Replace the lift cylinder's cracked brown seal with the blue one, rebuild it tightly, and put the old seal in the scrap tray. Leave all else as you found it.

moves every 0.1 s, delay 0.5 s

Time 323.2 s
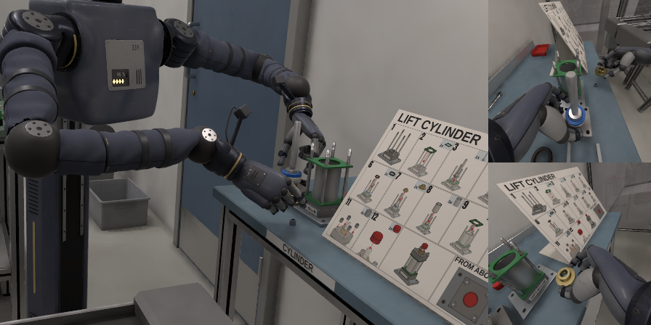C515 R534594518558561553567500426024t515520625i516572625m506545563r490543556l478541551e421564468 L540588571466587464427500568041t516492624i514415625m506457574r490459565l479461559e518543683

L504522513
L501521503
L500514500
L500506500
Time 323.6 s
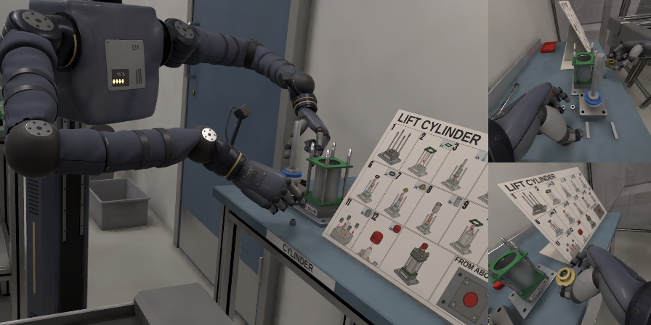C515 R534594519558561553567500426024t515520625i516572625m506545563r490543556l478541551e421564468 L546589590466587463427500568041t515492624i515415625m506457574r490459566l478461560e507532695

L499502500
hold
hold
hold
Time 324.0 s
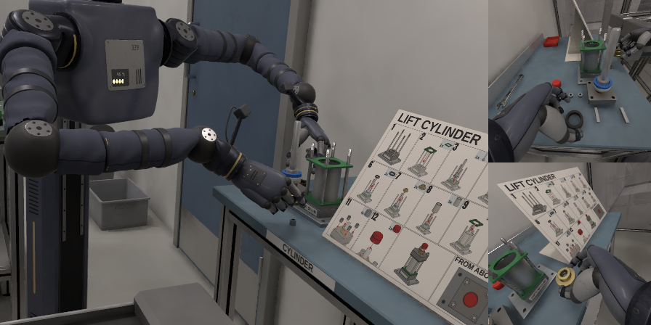C515 R534594519558561553567500426024t515520625i516572625m506545563r490543556l478541551e421564468 L547597596466587463427500568041t515492624i515415625m506457574r490459566l478461560e507532696

hold
L499506498
L498513497
L499515498
